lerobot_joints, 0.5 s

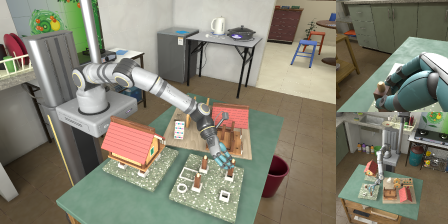R joints 6 68 31 63 74 -51 -8, 733 20 94, 74 14 -66, 16 -99 -3, 12, tips 12 25 106, 18 50 107, 5 50 106. Torso joints 582. Base. Camera 839 -556 641, -46 72 -52, 84 54 -1
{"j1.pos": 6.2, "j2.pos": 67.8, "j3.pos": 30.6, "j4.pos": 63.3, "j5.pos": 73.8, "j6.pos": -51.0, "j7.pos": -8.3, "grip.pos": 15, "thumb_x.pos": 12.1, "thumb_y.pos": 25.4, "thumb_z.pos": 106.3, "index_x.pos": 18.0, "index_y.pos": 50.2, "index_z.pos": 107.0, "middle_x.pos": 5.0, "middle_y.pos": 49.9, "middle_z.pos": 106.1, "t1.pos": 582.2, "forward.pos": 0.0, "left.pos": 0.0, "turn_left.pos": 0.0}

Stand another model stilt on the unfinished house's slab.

{"j1.pos": 6.1, "j2.pos": 69.2, "j3.pos": 29.5, "j4.pos": 63.5, "j5.pos": 71.3, "j6.pos": -49.5, "j7.pos": -5.2, "grip.pos": 0, "thumb_x.pos": 11.3, "thumb_y.pos": 45.8, "thumb_z.pos": 100.1, "index_x.pos": 17.8, "index_y.pos": 42.4, "index_z.pos": 104.6, "middle_x.pos": 4.5, "middle_y.pos": 38.0, "middle_z.pos": 100.1, "t1.pos": 582.2, "forward.pos": 0.1, "left.pos": -0.1, "turn_left.pos": 0.0}
